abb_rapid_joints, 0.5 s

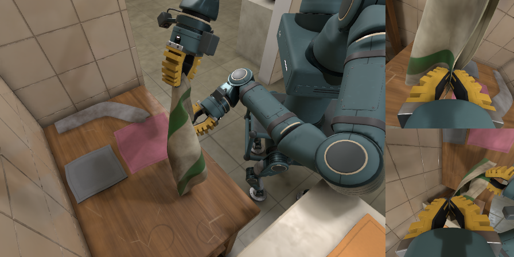R joints -63 63 -17 75 16 26 70, 469 392 941, 27 49 -82, -40 -72 -57, 0. L joints 83 91 56 136 -16 -102 -68, 453 356 752, 68 65 -34, 73 -65 20, 1. Torso joints 20. Camera 367 764 1231, 12 -64 -76, -99 -16 -3
T_ROB_R: MoveAbsJ [-63.2,63.2,-16.7,75.3,16.5,25.6,70.2], vmax, fine, tool0;
T_ROB_R: g_MoveTo 0.5;
T_ROB_L: MoveAbsJ [83.4,91.0,56.0,136.4,-15.6,-102.4,-68.1], vmax, fine, tool0;
T_ROB_L: g_MoveTo 0.6;
Set_torso [19.8];

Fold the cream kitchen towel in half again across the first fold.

T_ROB_R: MoveAbsJ [-63.2,63.1,-16.8,75.3,16.5,25.7,70.2], vmax, fine, tool0;
T_ROB_R: g_MoveTo 0.0;
T_ROB_L: MoveAbsJ [83.3,90.9,56.3,136.5,-15.1,-102.6,-68.3], vmax, fine, tool0;
T_ROB_L: g_MoveTo 0.8;
